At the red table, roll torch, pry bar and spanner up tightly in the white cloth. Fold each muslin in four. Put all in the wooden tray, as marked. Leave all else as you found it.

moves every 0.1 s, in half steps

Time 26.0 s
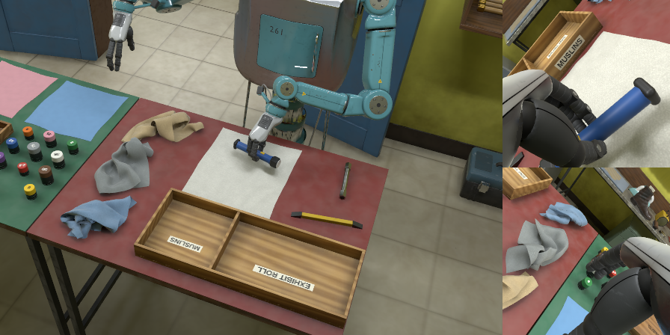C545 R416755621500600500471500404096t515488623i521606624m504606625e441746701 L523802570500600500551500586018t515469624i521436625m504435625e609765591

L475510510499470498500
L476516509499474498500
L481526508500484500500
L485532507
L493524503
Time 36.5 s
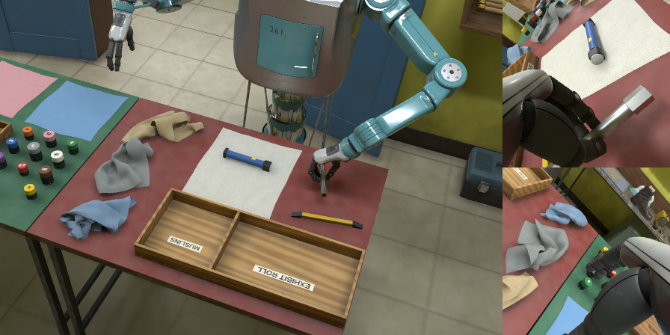C545 R416755621500600500471500404096t515488623i521606624m504606625e441747701 L572802549501600500600499497010t516468624i522443625m504443625e653730579

L454496532500466500500
L454500532501466502500
L453500530501464502500
L451500532500464500500
L451498532500464500500
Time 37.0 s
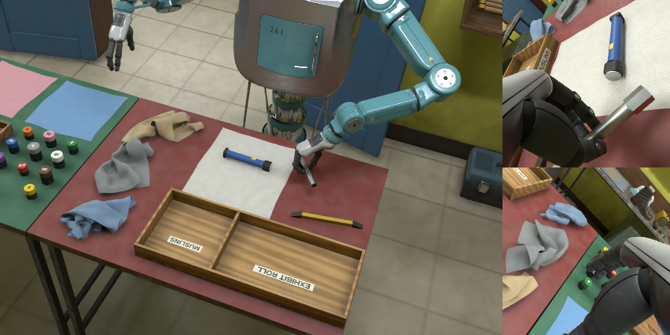C545 R416755621500600500471500404096t515488623i521606624m504606625e441746701 L559802557501600500596499528010t516468624i522443625m504443625e650735580

L453498530500466500500
L454498529498466501500
L453500530498464501500
L454500532500464500500
L453500530500464500500
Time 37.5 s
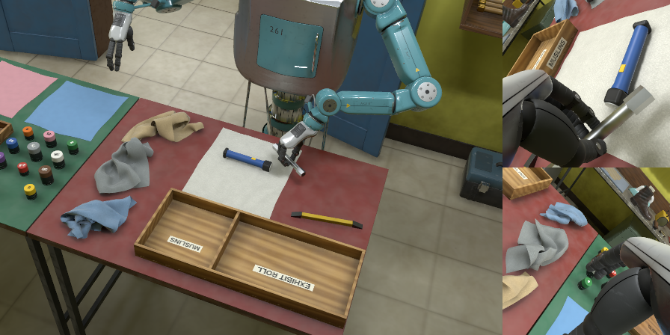C545 R416755621500600500471500404096t515488623i521606624m504606625e441746701 L547802565500600500582499557010t516468624i522443625m504443625e641748583

L453500530500466500500e443546512
L453498530500466500500e439544513
L454498532500466500500e433544518
L453500530500464500500e429544524
L453500530499466498500e425540525
